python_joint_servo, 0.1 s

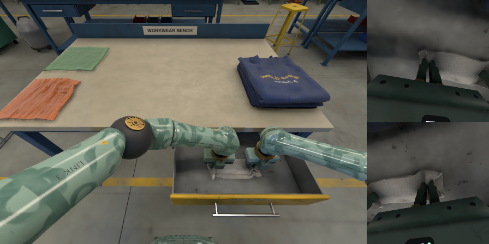R joints 57 55 -79 103 82 -82 74, 431 -289 655, 1 2 -100, 0 -100 -2, 8. L joints 80 -19 -116 54 103 -75 101, 431 -131 655, 1 1 -100, -2 -100 -1, 8. Torso joints 238. Base. Head 0 52. Camera 185 0 1265, 62 0 -78, 0 -100 0
right.servo_j([0.994, 0.964, -1.380, 1.790, 1.434, -1.427, 1.286])
right.gripper.move(0.008)
left.servo_j([1.402, -0.338, -2.031, 0.946, 1.797, -1.310, 1.757])
left.gripper.move(0.008)
torso.move(0.238)
base.move(0.000, 0.000, 0.000)
head.move(-0.001, 0.899)

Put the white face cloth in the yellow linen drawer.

right.servo_j([0.993, 0.970, -1.381, 1.786, 1.432, -1.426, 1.278])
right.gripper.move(0.048)
left.servo_j([1.399, -0.320, -2.023, 0.969, 1.782, -1.314, 1.767])
left.gripper.move(0.021)
